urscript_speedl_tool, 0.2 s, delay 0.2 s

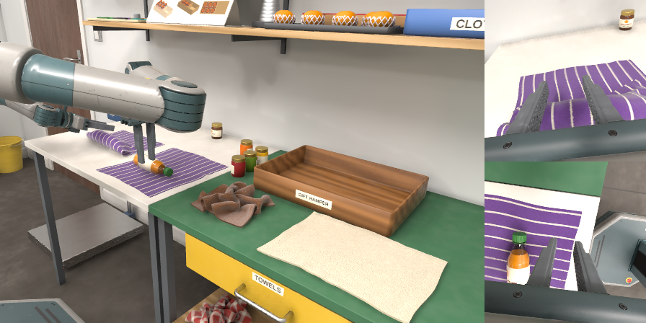R -291 417 1097, 0 100 0, -65 0 -76, 28. L -573 452 1555, 62 34 70, 75 0 -66, 56. Base. Camera 529, 1 36 93, 100 -3 0

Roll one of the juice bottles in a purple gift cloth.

speedl(in_tool([0.000, 0.000, 0.000, 0.00, 0.00, 0.00]), a=5) # right
rq_move(199) # right
speedl(in_tool([-0.010, 0.001, 0.001, 0.00, 0.00, 0.00]), a=5) # left
rq_move(143) # left
set_base([0.000, 0.000, 0.00])
